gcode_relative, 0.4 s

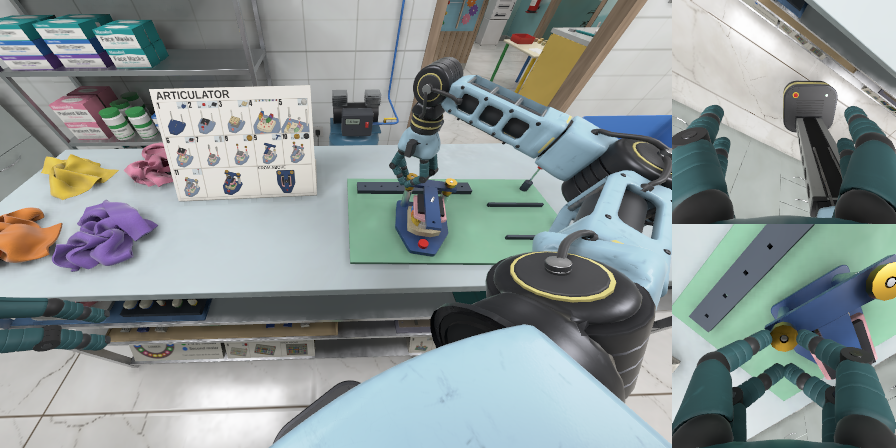R 410 -454 130, 0 0 -100, -96 -27 0, 20, tips 19 -18 131, 19 19 131, -19 6 126, -19 -6 126. L 350 216 214, 0 0 -100, 0 -100 0, 112, tips 19 66 131, 19 -66 131, -19 -66 131, -19 66 131. Base. Head -33 50. Camera 117 -43 513, 54 -35 -76, -55 -84 0

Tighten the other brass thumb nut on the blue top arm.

T1 G91 G1 X14.6 Y-5.2 Z-0.1 A0.1 B0.0 C-50.1 S5.4
T1 M100 (thumb) -0.2 -2.2 1.2
T1 M100 (index) 0.0 2.5 1.9
T1 M100 (middle) 0.0 2.2 1.0
T1 M100 (ring) 0.0 -2.2 1.0
T2 G91 G1 X0.0 Y0.3 Z-0.1
